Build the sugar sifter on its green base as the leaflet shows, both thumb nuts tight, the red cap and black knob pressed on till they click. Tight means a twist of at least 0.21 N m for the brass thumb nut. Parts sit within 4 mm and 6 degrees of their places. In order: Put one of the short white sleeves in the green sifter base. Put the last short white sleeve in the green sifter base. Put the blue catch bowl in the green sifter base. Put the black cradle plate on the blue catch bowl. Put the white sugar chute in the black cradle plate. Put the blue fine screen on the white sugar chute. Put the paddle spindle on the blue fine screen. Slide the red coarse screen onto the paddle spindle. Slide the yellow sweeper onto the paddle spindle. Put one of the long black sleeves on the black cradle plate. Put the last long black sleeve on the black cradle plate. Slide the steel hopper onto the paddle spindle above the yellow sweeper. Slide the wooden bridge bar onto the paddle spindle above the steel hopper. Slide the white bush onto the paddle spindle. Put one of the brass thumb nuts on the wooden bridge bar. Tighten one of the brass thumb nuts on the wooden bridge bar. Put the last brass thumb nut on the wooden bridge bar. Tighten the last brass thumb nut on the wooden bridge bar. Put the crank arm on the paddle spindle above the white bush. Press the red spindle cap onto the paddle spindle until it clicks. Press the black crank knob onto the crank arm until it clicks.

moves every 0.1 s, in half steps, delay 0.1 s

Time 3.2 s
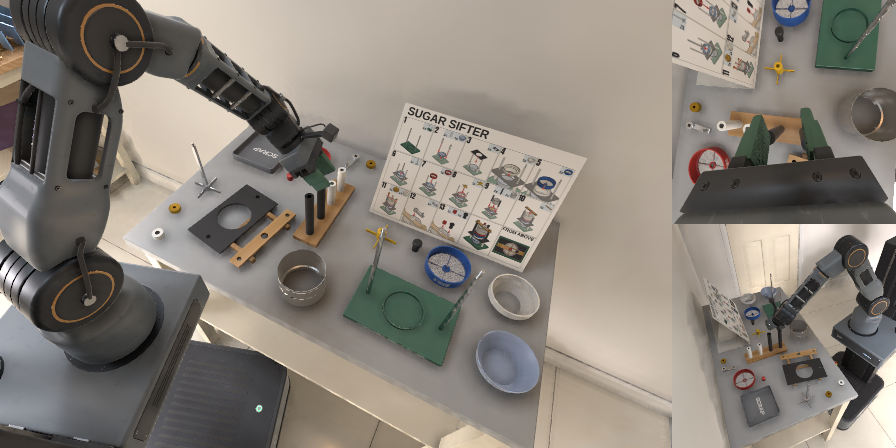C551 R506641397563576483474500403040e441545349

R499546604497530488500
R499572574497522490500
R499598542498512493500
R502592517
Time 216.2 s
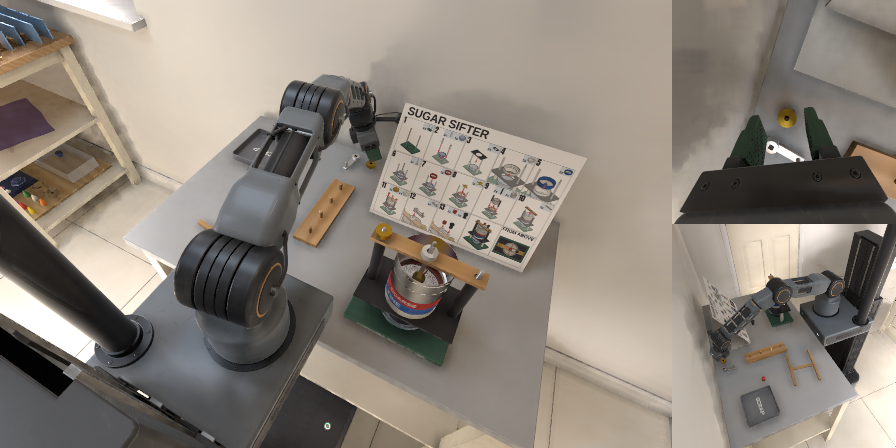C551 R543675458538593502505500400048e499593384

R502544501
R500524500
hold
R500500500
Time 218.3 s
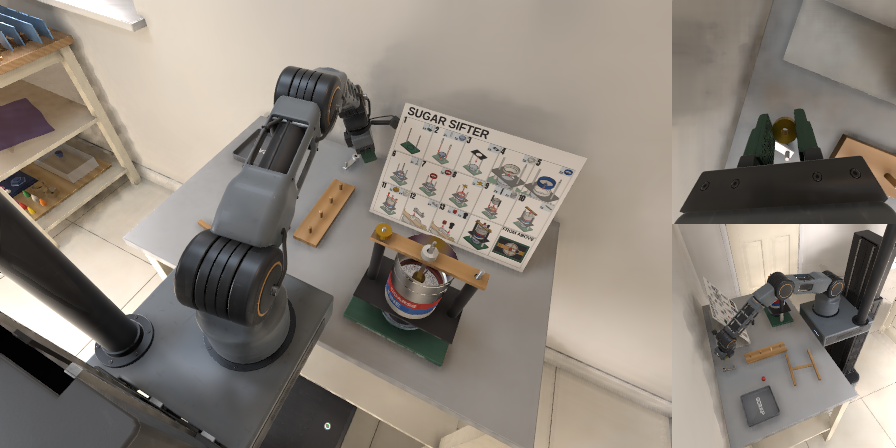C551 R538671453538592504508501400027e496582382

R479426424497470500500
R494428415497462500500
R502430411497456500500
R512434411499452502500
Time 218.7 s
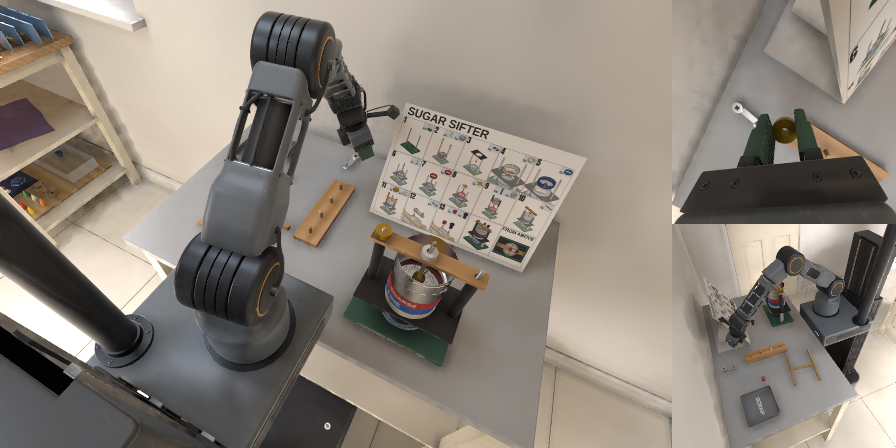C551 R533654434536592513534500406027e492552363

R519436412500450500500
R523436410498450499500
R522438411497448500500
R522444414499450502500
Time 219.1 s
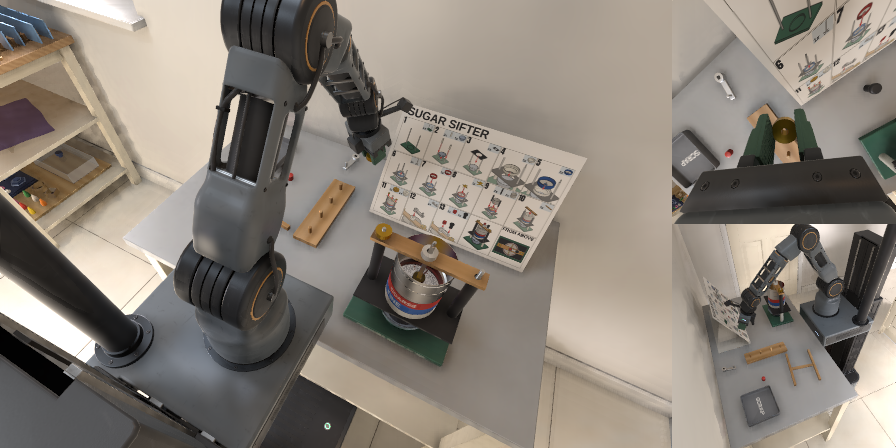C551 R536639414529592525567500425027e491538342

R525446414500450500500
R525452414498450499500
R526458412498450499500
R531462408499448502500
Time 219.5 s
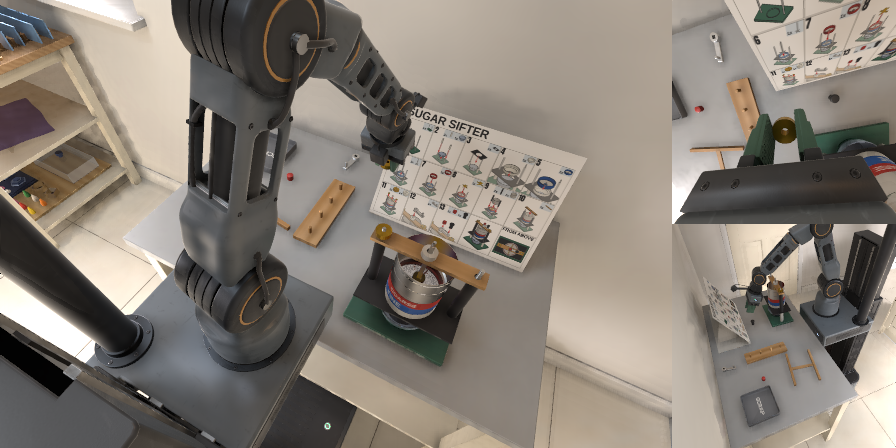C551 R541629397519592533588499452027e487533328

R535466404499446502500
R540472400500446500500
R541478398500444500500
R544482398500444500500
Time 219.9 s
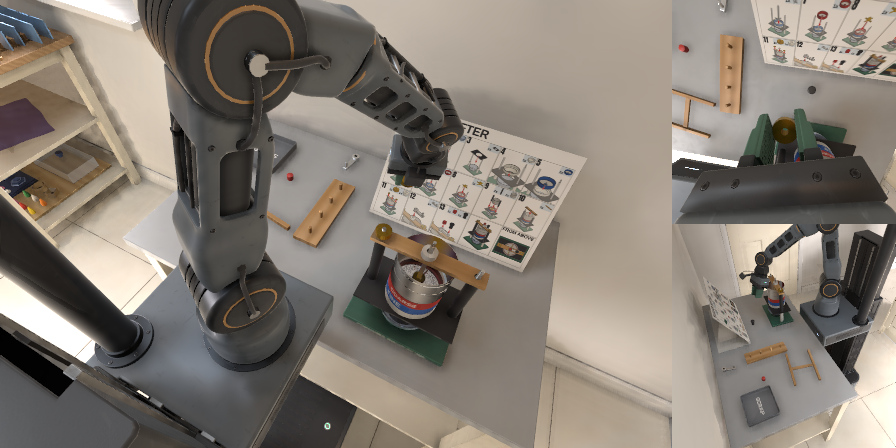C551 R548622376504593537599499490027e485531319

R545486396498444499500
R548488396498446499500
R548490393499446502500
R546492395499446502500
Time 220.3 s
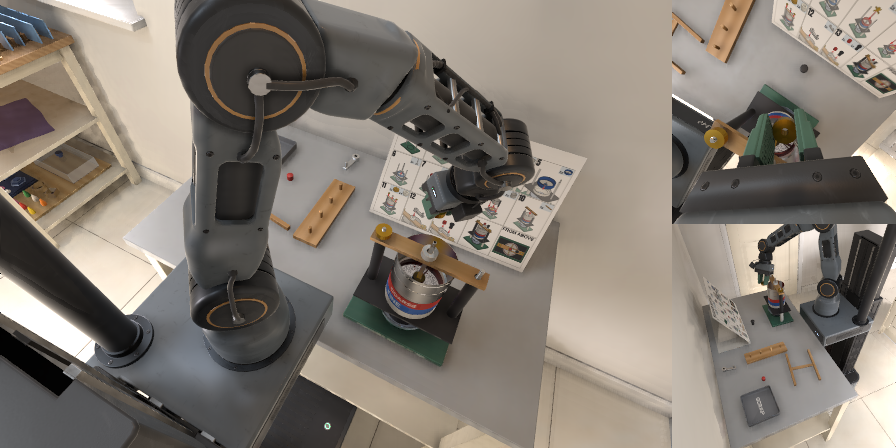C551 R557619353489593536595499531027e490532316

R546490395500446500500
R540492410500452500500
R532494431498464499500
R518496459498478499500
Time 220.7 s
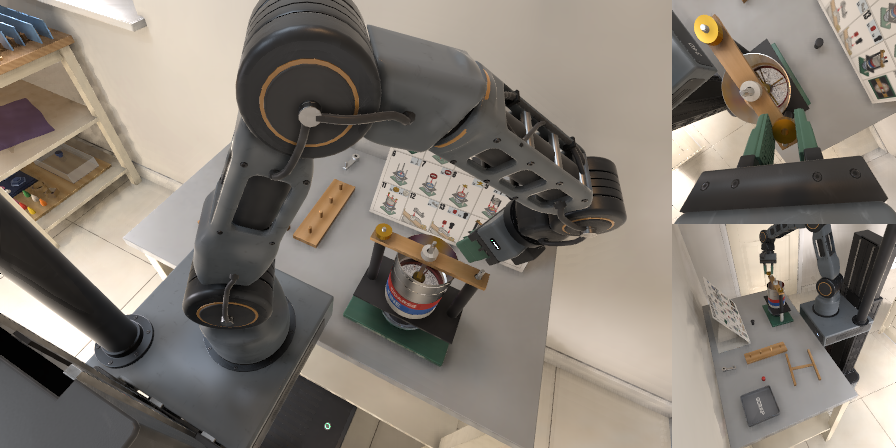C551 R566617331476593529576499565027e501535313

R508498483
hold
hold
hold
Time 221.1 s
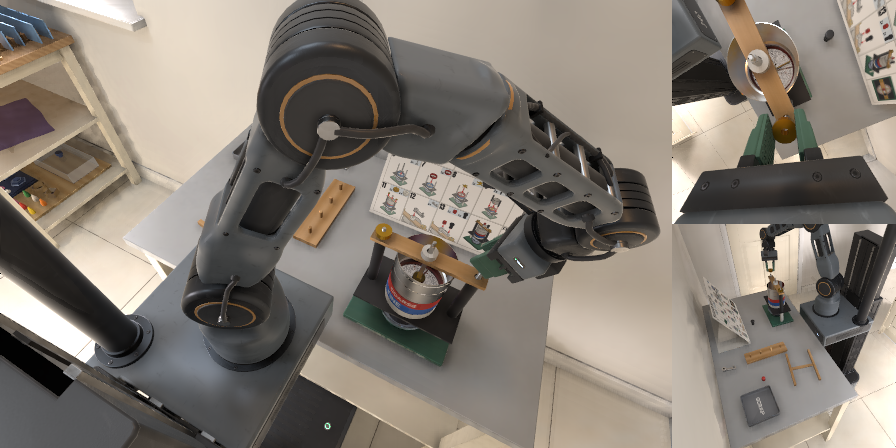C551 R569616325474593526569500572027e504537312

R500502500
R500506500502500501500
R500510503
R500510503
R499510502
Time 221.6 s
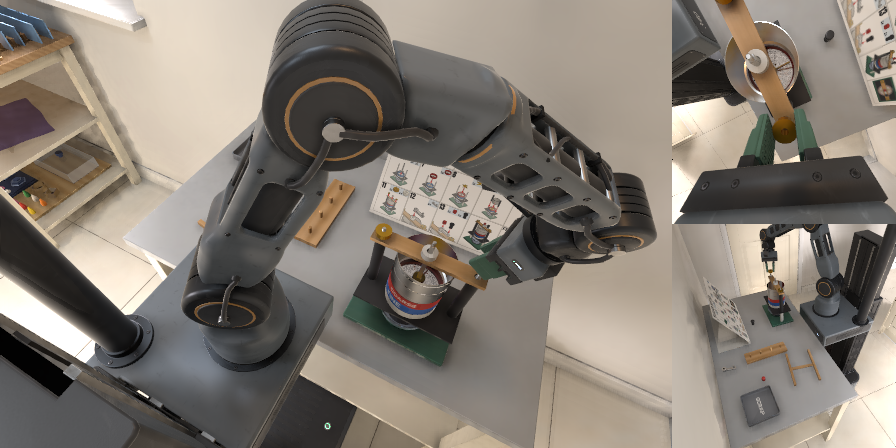C551 R569618326473593526569499572027e505537312

R500510500
R500510500
R500508500
R500508500
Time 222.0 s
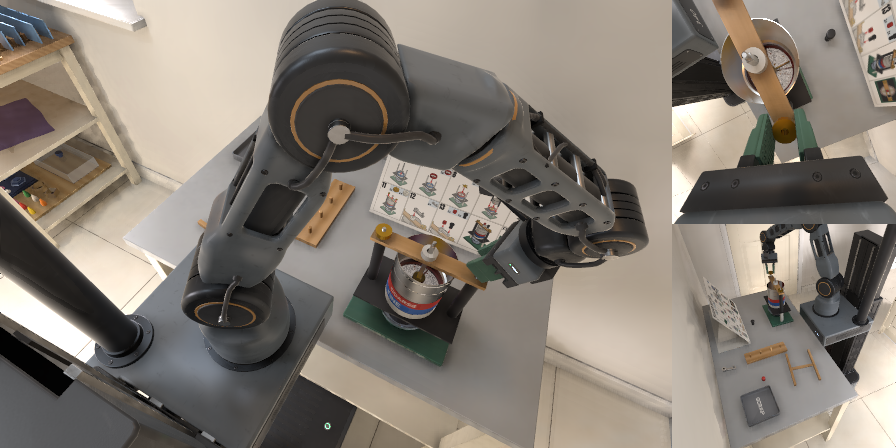C551 R569620326473593526569499572027e506537312

R500510500
R500510500
R500508500
R500508500
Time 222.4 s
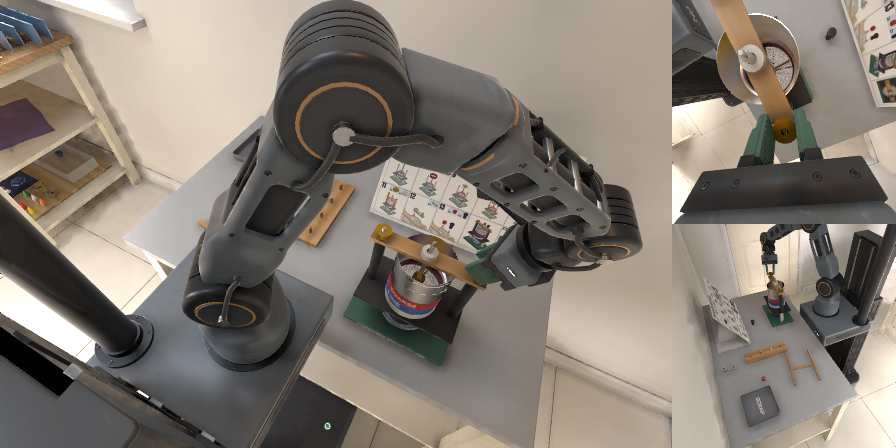C551 R569622326473593526569499572027e507538312

R499510502
R499510502
R499512502
R500500500
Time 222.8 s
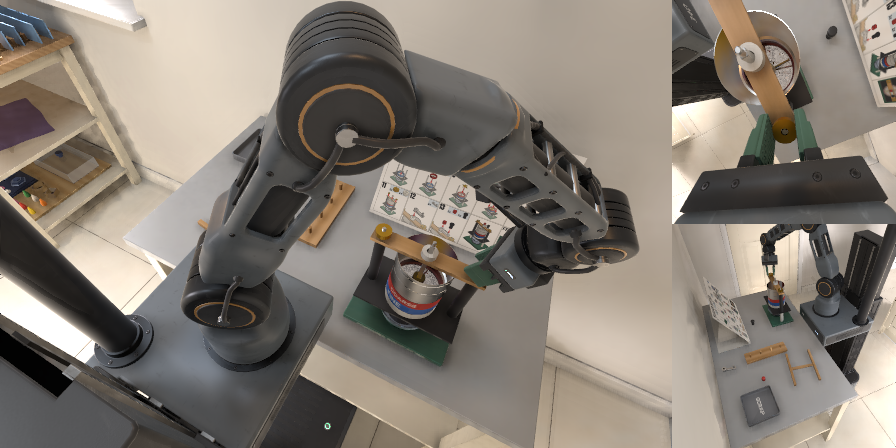C551 R569623326474593526569499572027e507538312

R500500503
hold
hold
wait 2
R500500503500500500511
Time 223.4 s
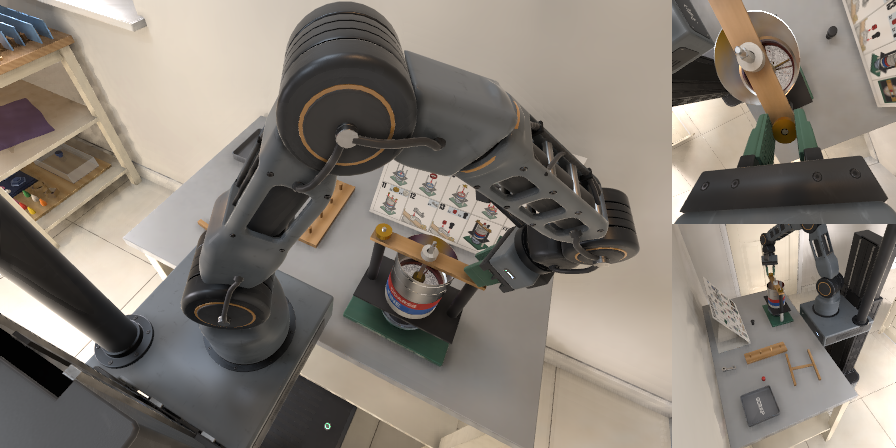C551 R569623326473593526569499572027e507538312

hold
hold
hold
hold
hold
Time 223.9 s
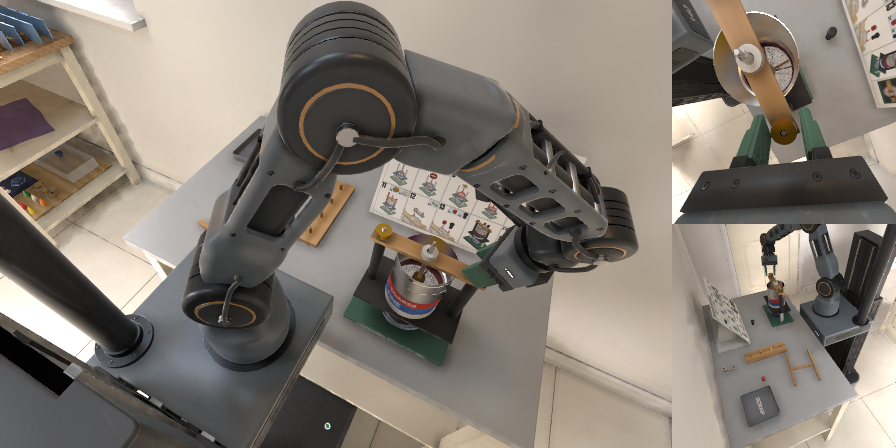C551 R569623326473593526569499572038e507538312

hold
R501502498493498492500
R502504497486498485500
R502502497483500482500
R502502497482500481500
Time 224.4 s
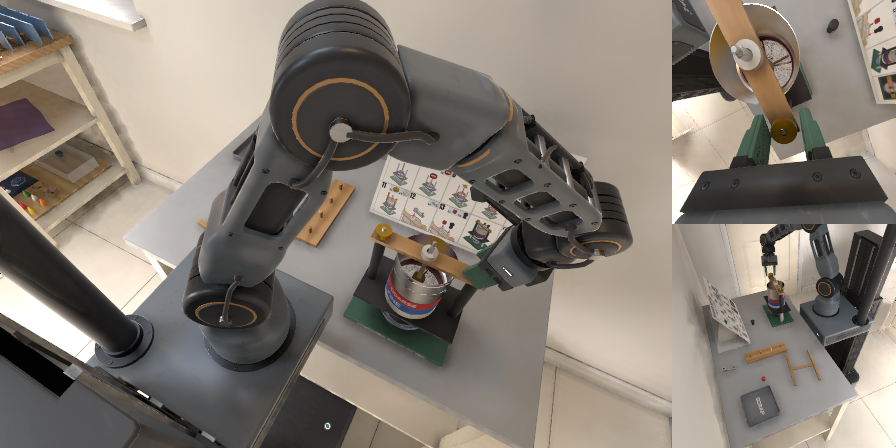C551 R569624326478595521569499573038e505537313

R504502498482500481500
R504502498482500481500
R504502495482500481500
R502502497483492482500
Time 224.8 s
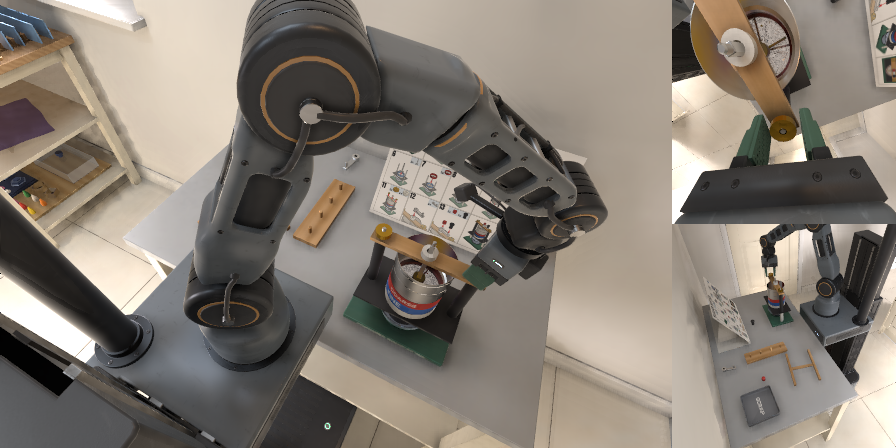C551 R570624325492599508569500573038e500535314

R501502498490460490500
R500500500497432498500
R501500498500450500500
hold
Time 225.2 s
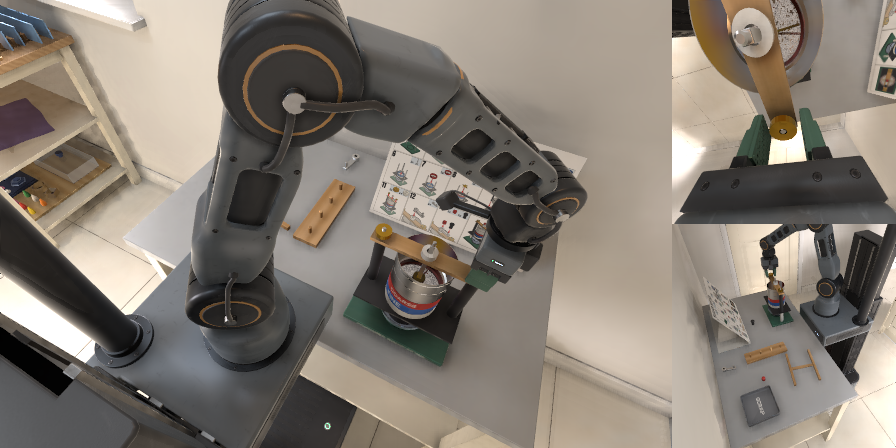C551 R570625325500600499541500591038e497534315

R500500500
hold
R500500500500500500462
hold
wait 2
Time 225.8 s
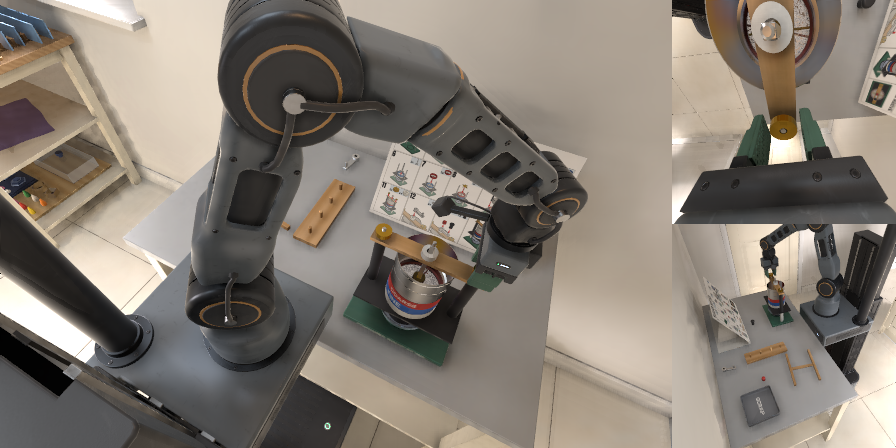C551 R570625324500600499539500592038e497534315

hold
hold
hold
hold
R502500501500508500500
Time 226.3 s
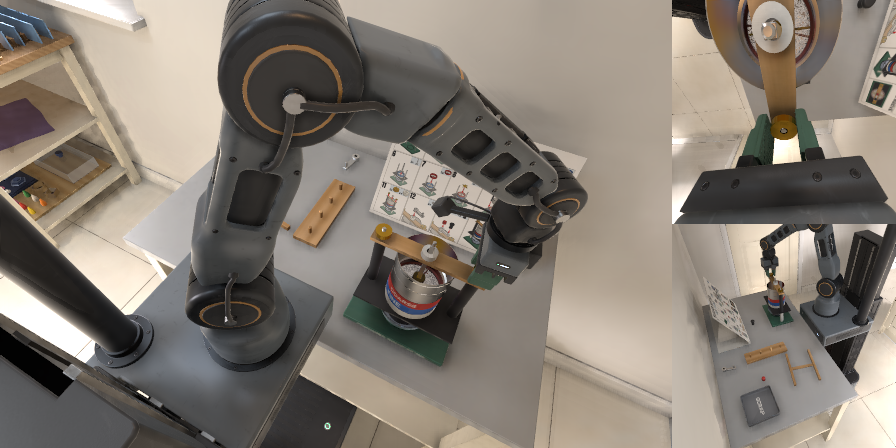C551 R570625324500600499539500592029e497534315

R502500501500548500500
R502500501500588500500
R502500501500606500500
R502500501501610498500
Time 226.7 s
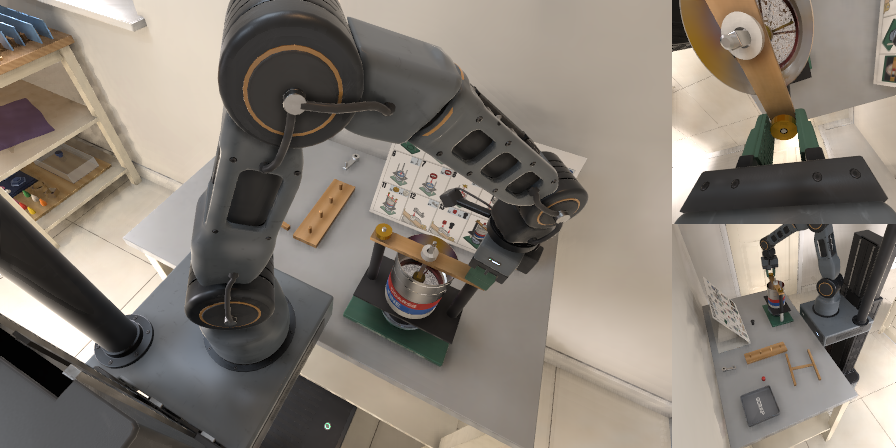C551 R570625324500600499568500573029e497534315

R502500501500610497500
R502500501498610499500
R502500501500608500500
R502500501501610498500
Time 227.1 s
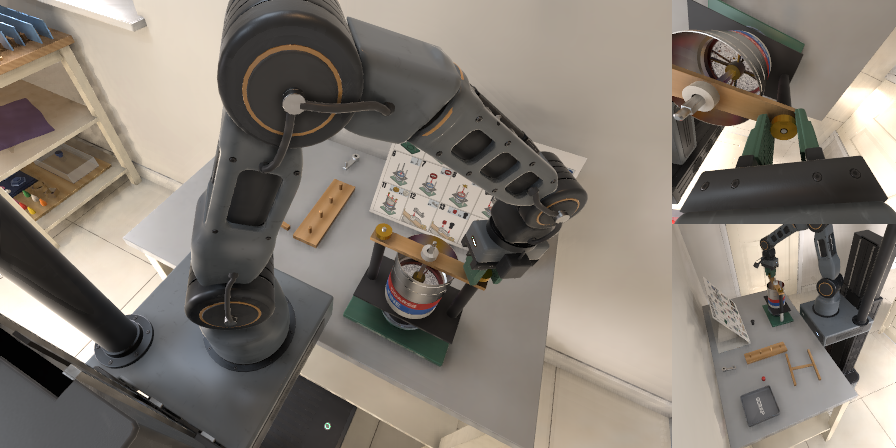C551 R570625324500600499600500498029e497534315

R502500501500610497500
R503500502498610499500
R503500502498610499500
R503500502500610497500
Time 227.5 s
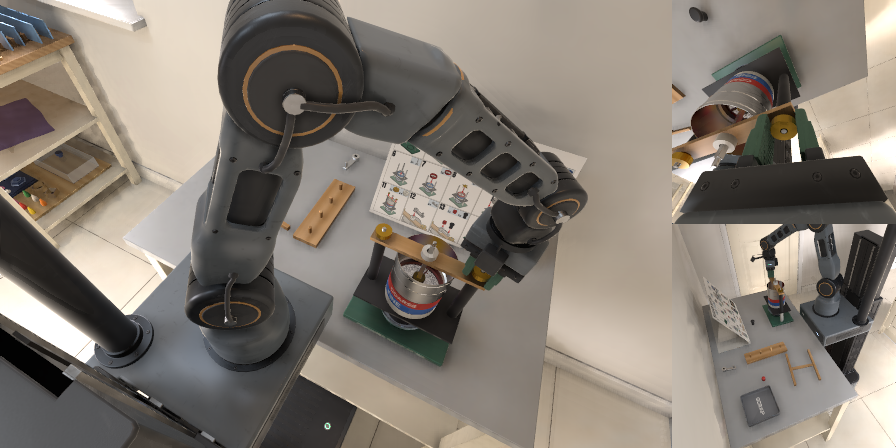C551 R570625324500600499557500418029e497534315

R503500502500610497500
R503500502500610497500
R502500501498608499500
R502500501498608499500
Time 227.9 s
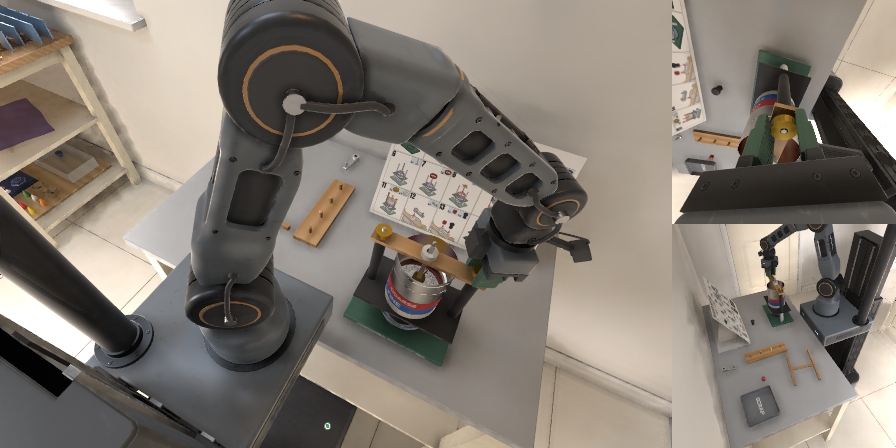C551 R570625324500600500487500401029e497534315

R502500501498610499500
R503500500498608499500
R503500500498608499500
R502500501498608499500
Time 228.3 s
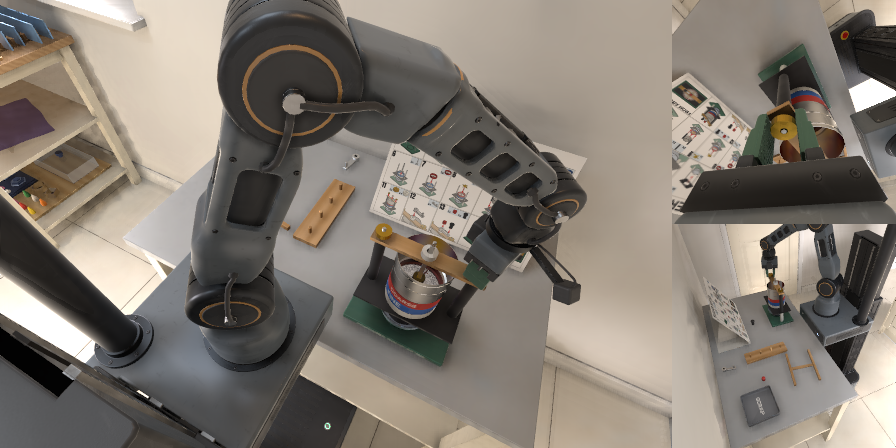C551 R570625324500600500412500452029e497534315

R502500501500610500500
R502500501500610500500
R502500501498610499500
R502500501498610499500
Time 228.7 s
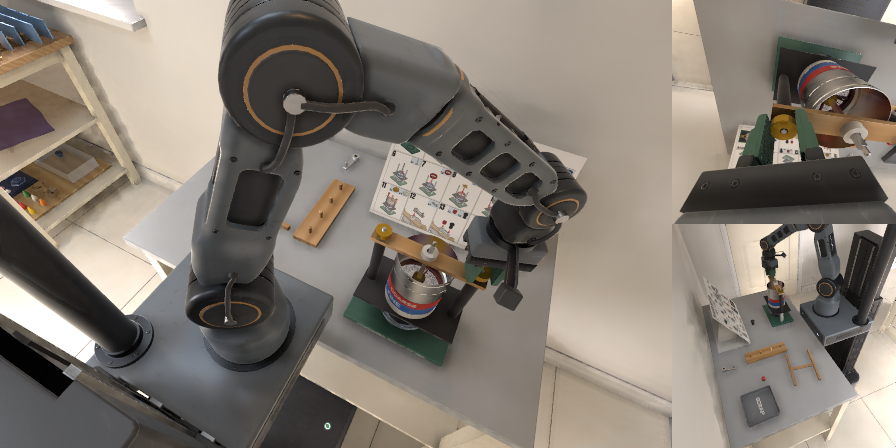C551 R570625324500600500406500533029e497534315

R502500501500610500500
R502500501500602497500
R502500501500562497500
R502500501500520500500
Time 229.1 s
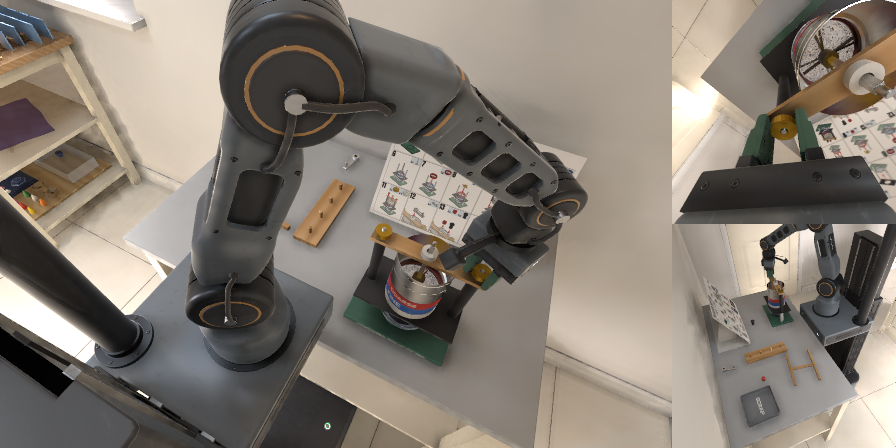C551 R570625324500600500451500587029e497534315

hold
hold
R502500501500500500510
R502500501500500500509
hold
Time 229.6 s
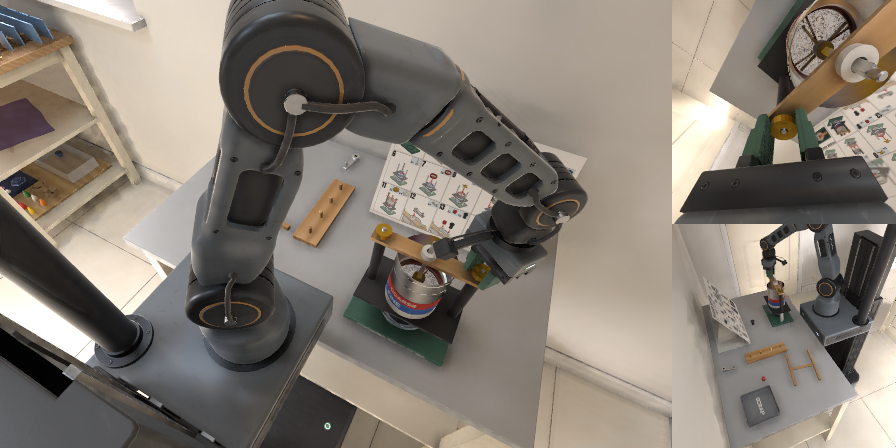C551 R570625324500600500459500591029e497534315

hold
R498500499500492500500
R498500499500450500500
R500500500500408500500
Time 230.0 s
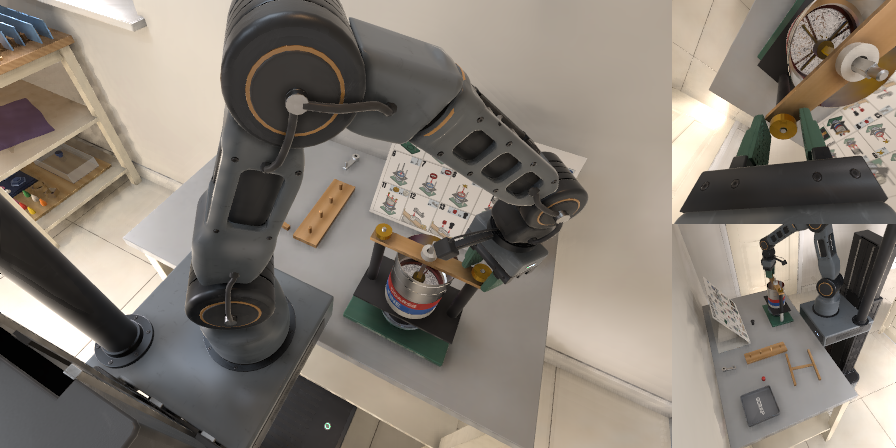C551 R570625324500600500457500590038e497534315

R500500500500390500500
R500500500500386500500
R500500500500386500500
R500500500500386500500
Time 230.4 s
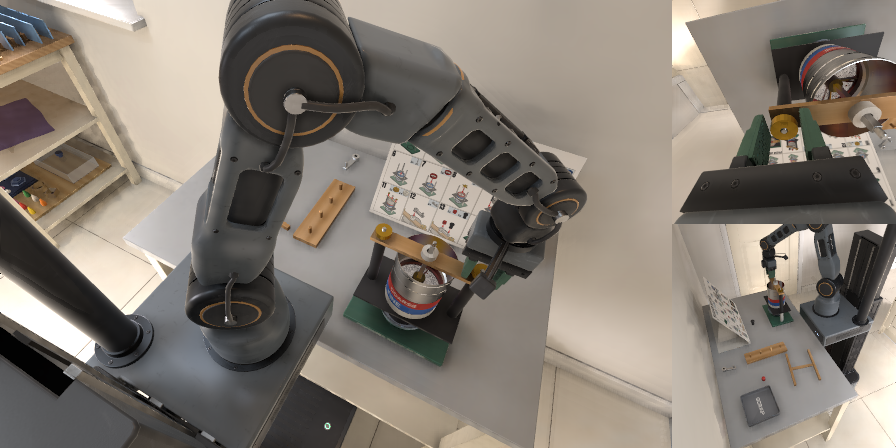C551 R570625324500600499406501533038e497534315

R500500500500386500500
R500500500500386500500
R500500500499388502500
R500498500499388502500
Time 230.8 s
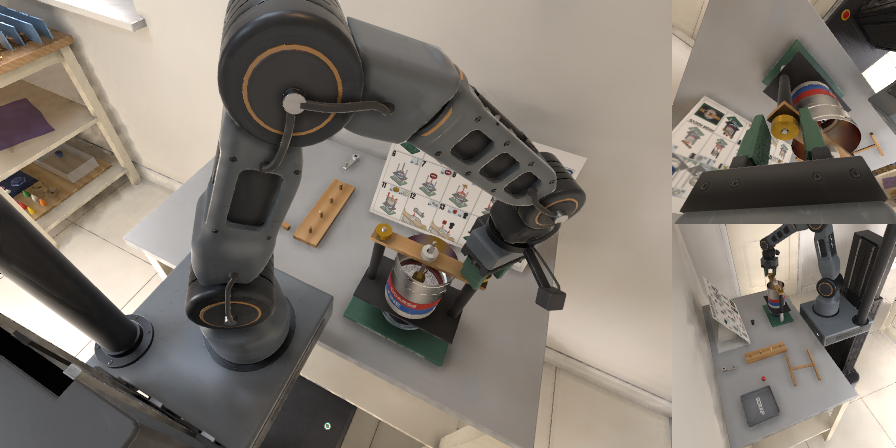C551 R570625324501600499420500440038e497534315

R500500500502386501500
R500500500502386501500
R500500500500388500500
R500500500500386500500
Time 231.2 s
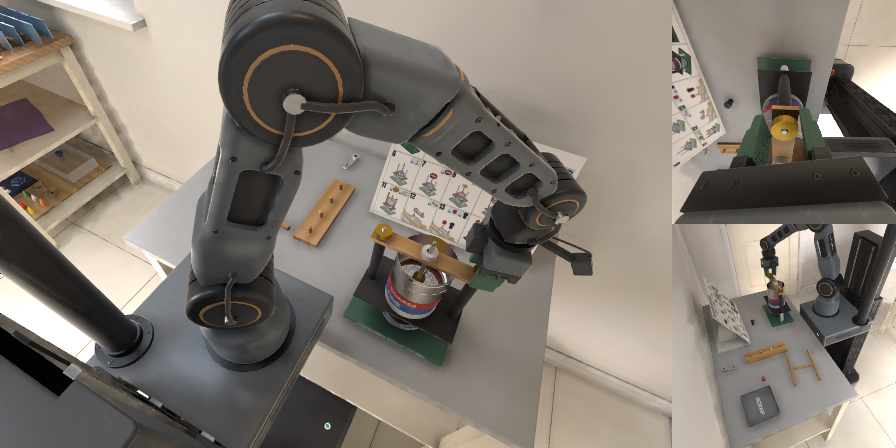C551 R570625324500600500485500401038e497534315

R500500500500386500500
R500500500500388500500
R500500500500388500500
R500500500500386500500
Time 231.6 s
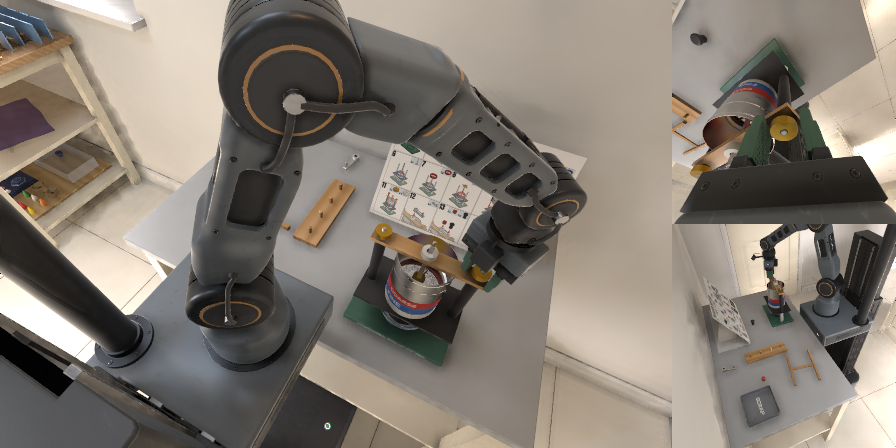C551 R570625324501600500566500425038e497534315

R500500500500388500500
R500500500500386500500
R500500500500386500500
R500500500500386500500
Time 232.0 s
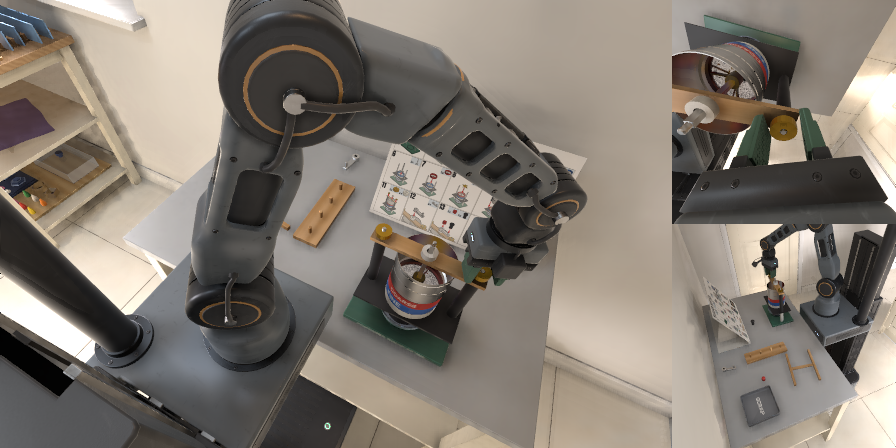C551 R570625324500600500600500503038e497534315

R500500500498386499500
R500500500498388499500
R500498500500388500500
R500498500499394502500
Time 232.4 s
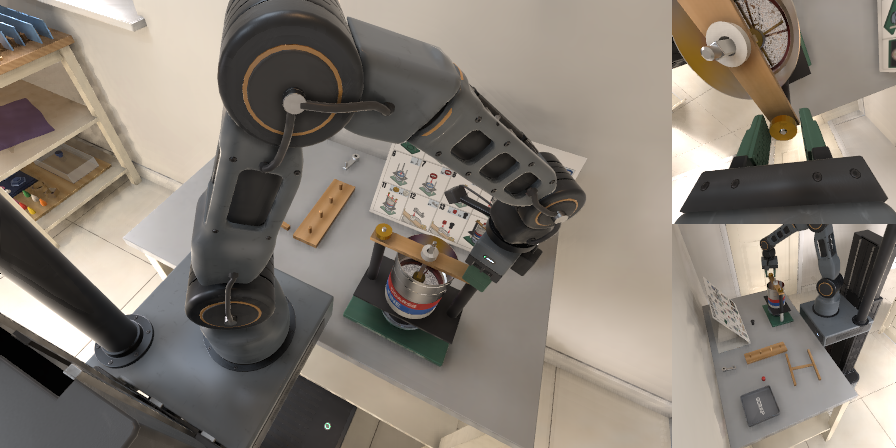C551 R570625324501600499553500585038e497534315

R500500500500436500500
R500500500500478500500
R500500500500496500500
hold
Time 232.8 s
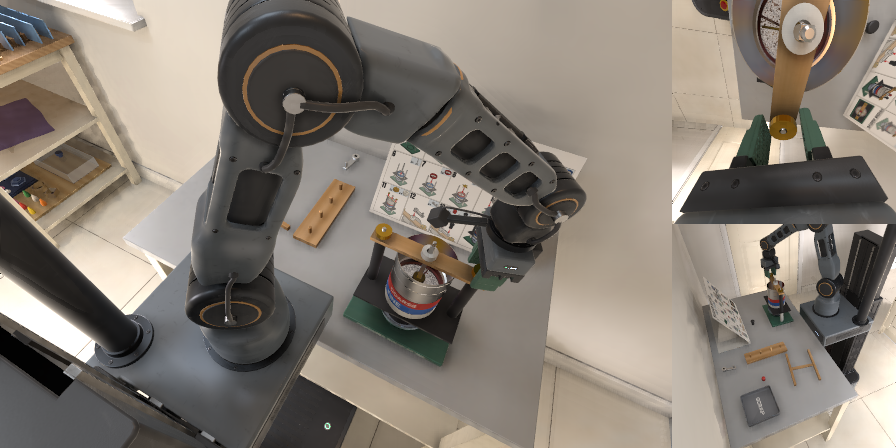C551 R570625324501600499516501599038e497534315

hold
R500500500500500500462
hold
hold
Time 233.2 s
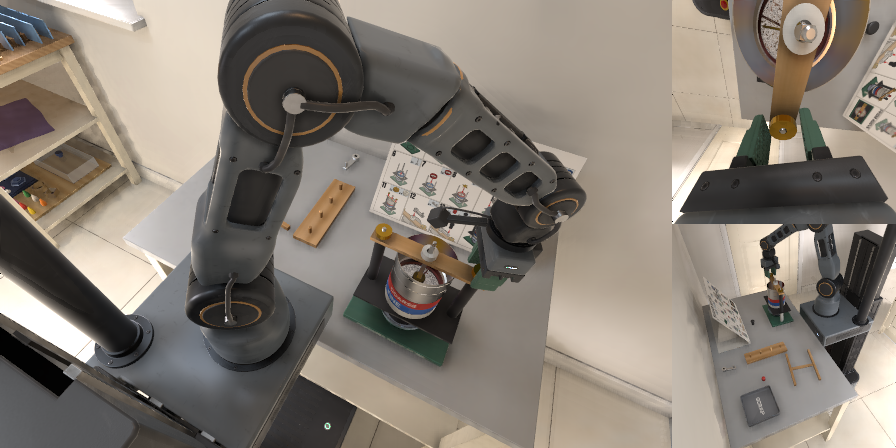C551 R570625325501600499515500599033e497534315

hold
hold
hold
R502500501500510500500
R502500501500550500500
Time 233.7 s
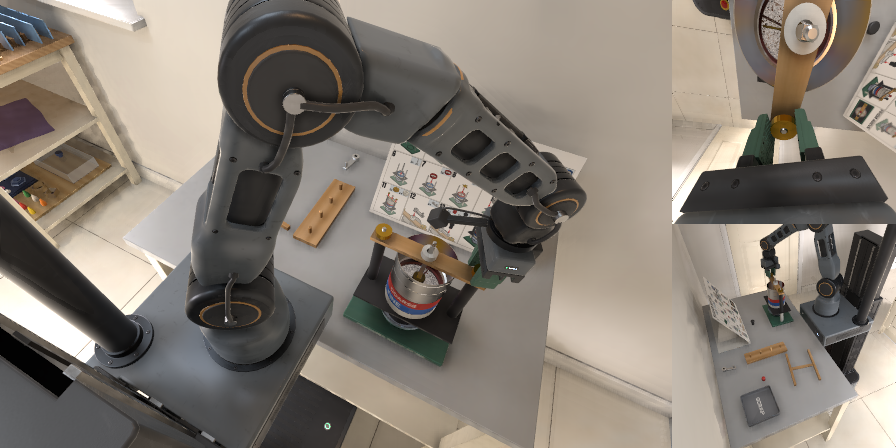C551 R570625324501600499515501599028e497534315

R502500501500592500500
R502500501500610500500
R502500501501614498500
R502500501501616498500
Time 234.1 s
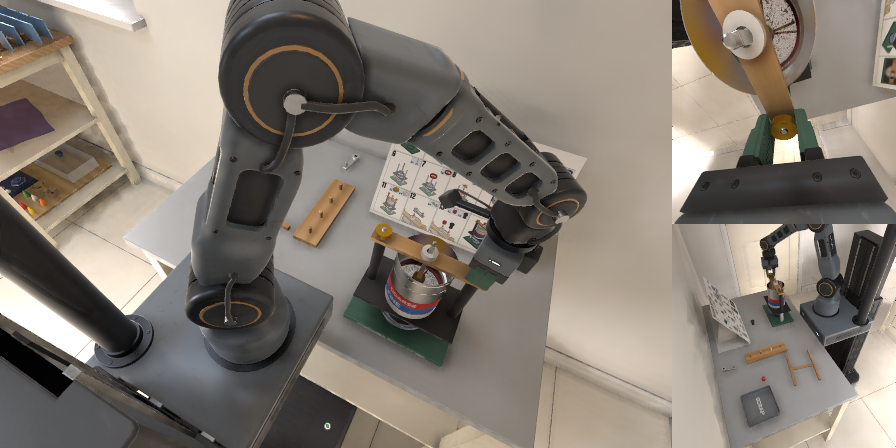C551 R570625324500600499575500567028e497534315

R502500501500616500500
R502500501500614500500
R502500501500614497500
R502500501498616499500
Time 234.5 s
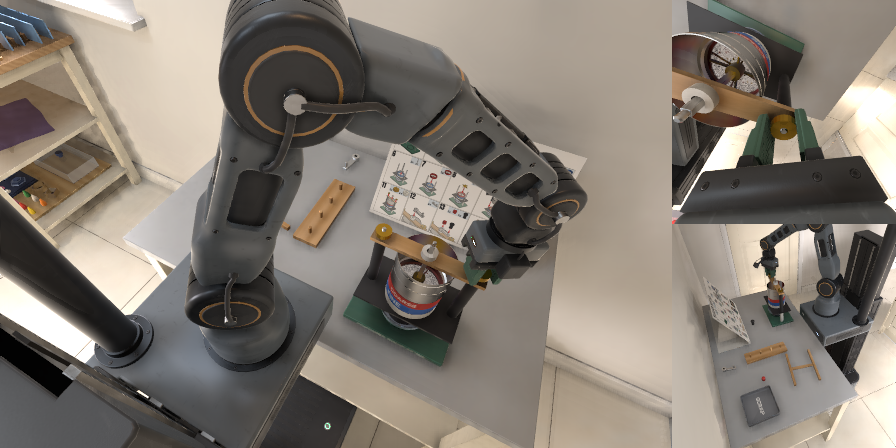C551 R570625324500600500600500496028e497534315

R502500501500616500500
R502500501501616498500
R502500501500614497500
R502500501500614500500
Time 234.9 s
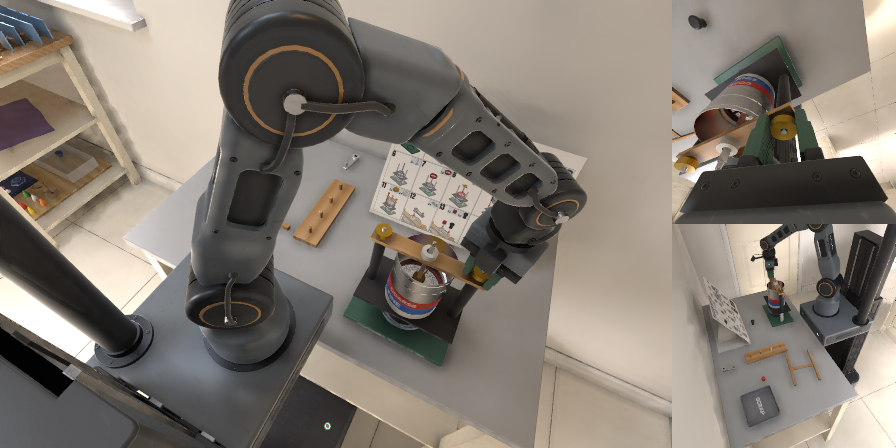C551 R570625324500600500560500420028e497534315

R502500501500614500500
R502500501498614499500
R502500501498614499500
R502500501500614500500
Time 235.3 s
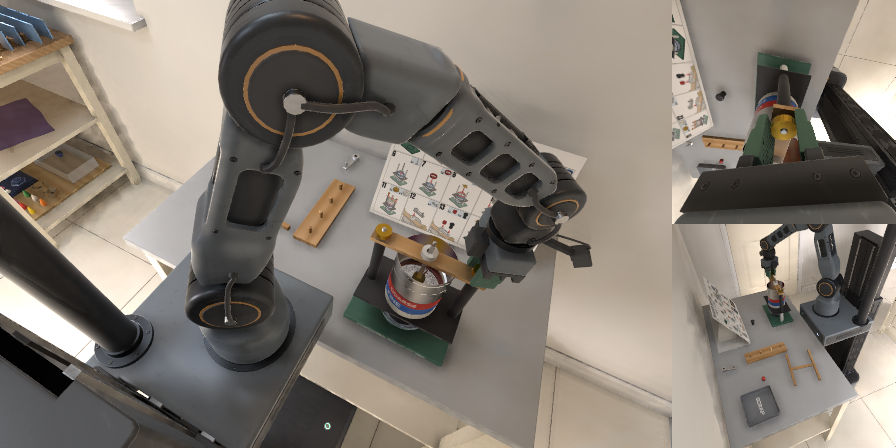C551 R570625324500600499467500406028e497534315

R502500501500616500500
R502500501498614499500
R502500501498614499500
R502500501501614498500
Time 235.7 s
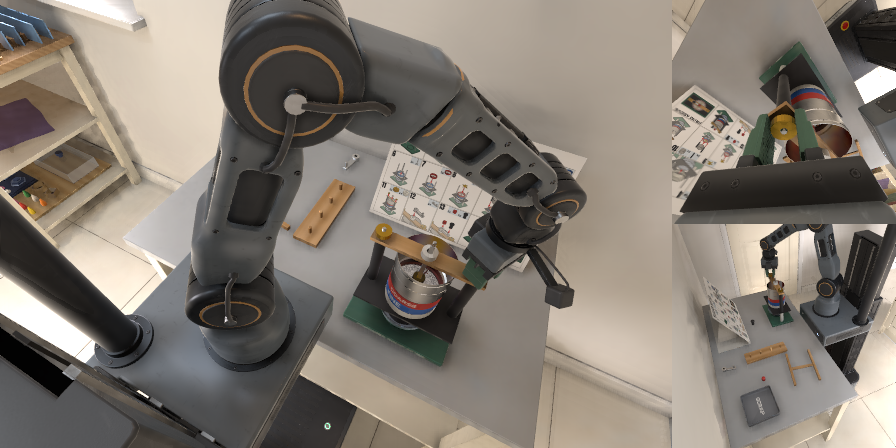C551 R570625324500600499411500455028e497534315

R502500501501614498500
R502500501498614499500
R502500501498614499500
R502500501501614498500
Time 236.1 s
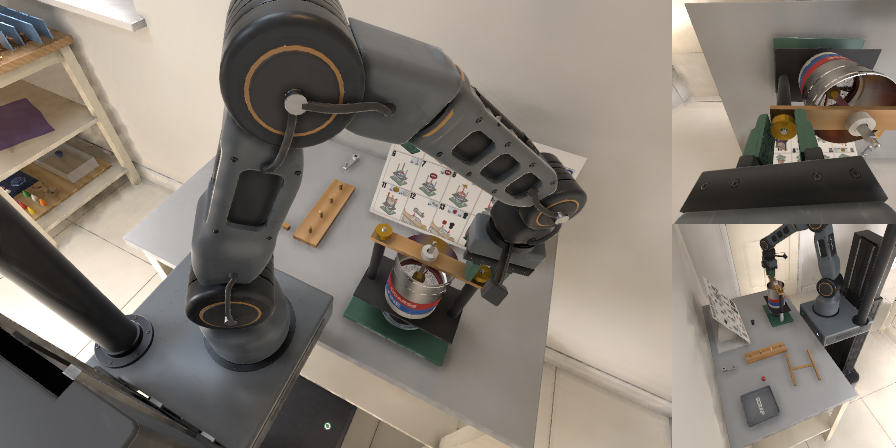C551 R570625324500600499408500540028e497534315

R500500500501606498500
R500500500500566500500
R500500500500522500500
hold
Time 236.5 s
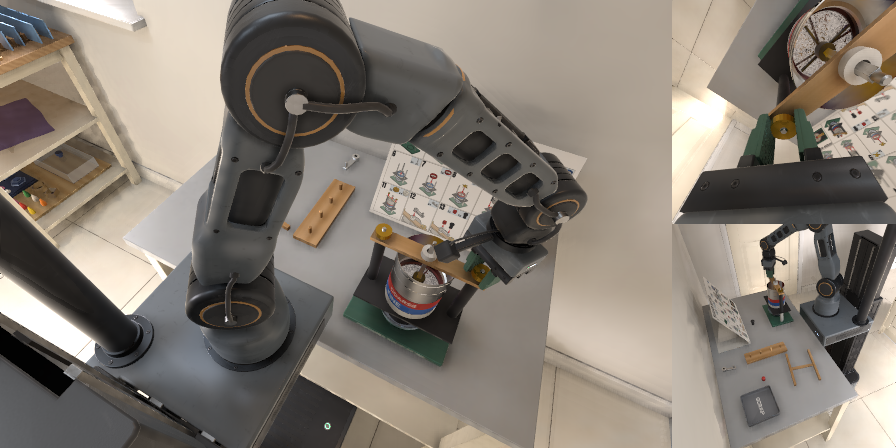C551 R570625324500600500457500590027e497534315

hold
R500500500500500500511
hold
hold
hold
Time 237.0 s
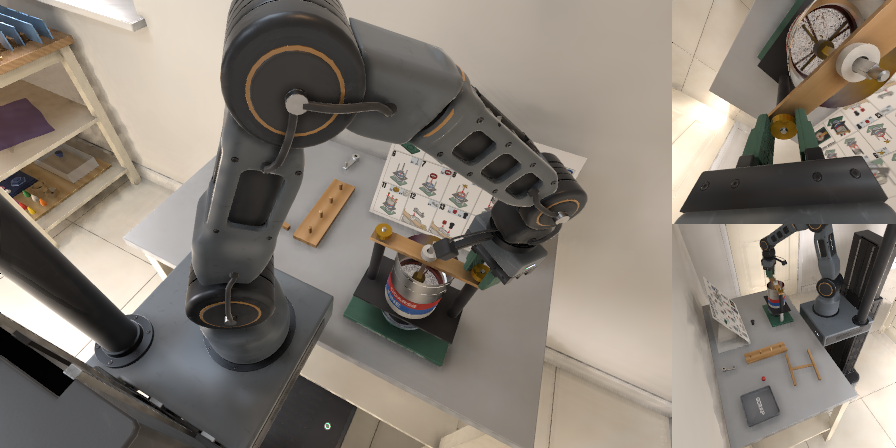C551 R570625324500600500459500591037e497534315

hold
hold
R500500500500474500500
R500500500500428500500
R500500500500396500500
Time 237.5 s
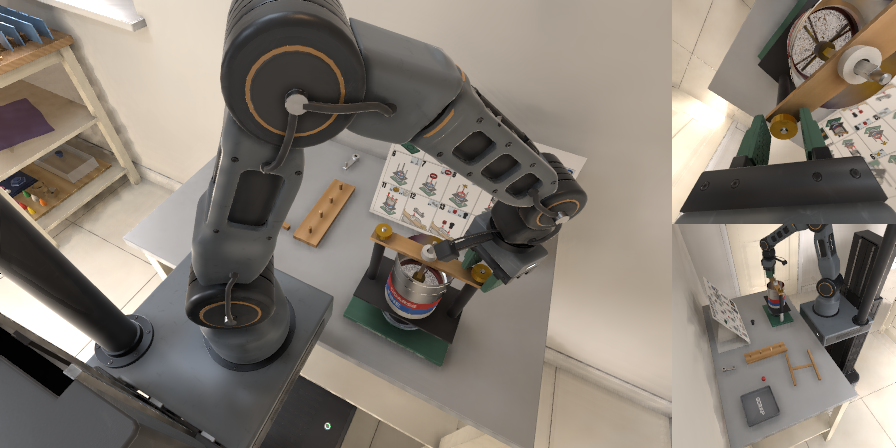C551 R570625324500600500452500587038e497534315

R500500500500386500500
R500500500500386500500
R500500500500386500500
R500500500500386500500
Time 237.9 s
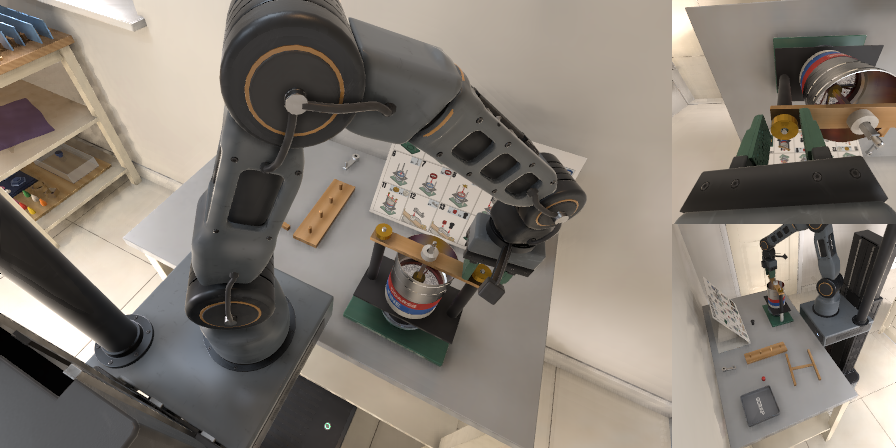C551 R570625324501600499401501512038e497534315

R500500500500386500500
R500500500499386502500
R500500500499388502500
R500500500502386501500
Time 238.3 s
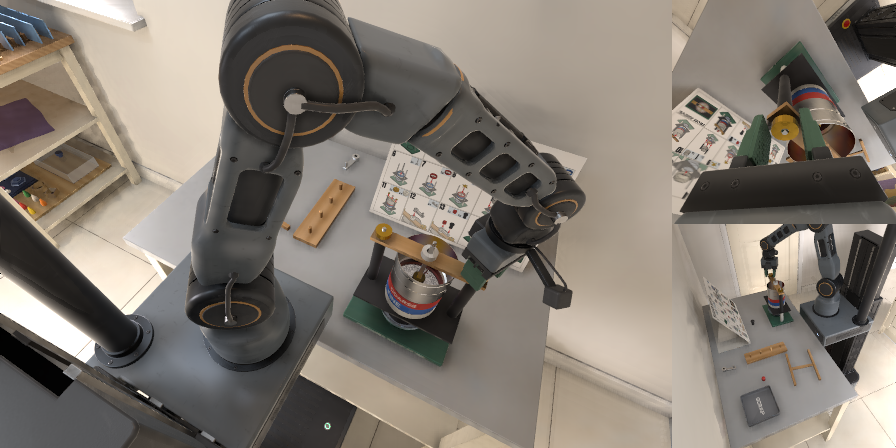C551 R570625324501600499420500439038e497534315

R500500500502386501500
R500500500500386500500
R500500500500386500500
R500500500500388500500
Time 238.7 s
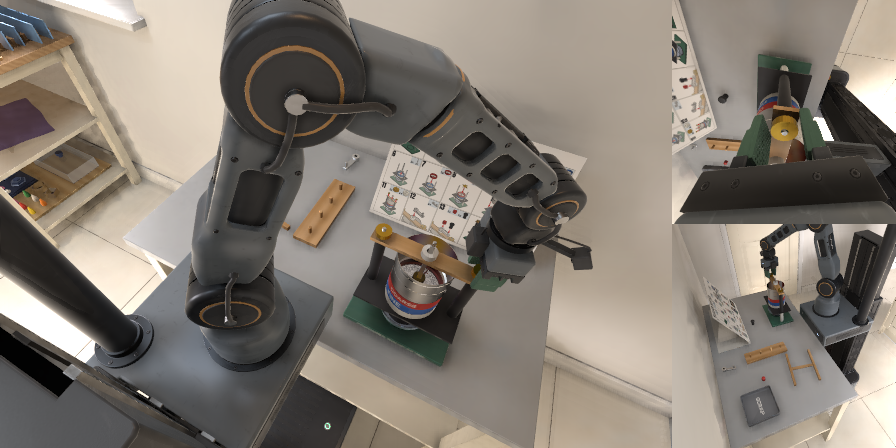C551 R570625324501600500496500400038e497534315

R500500500500386500500
R500500500500386500500
R500500500500386500500
R500500500500388500500
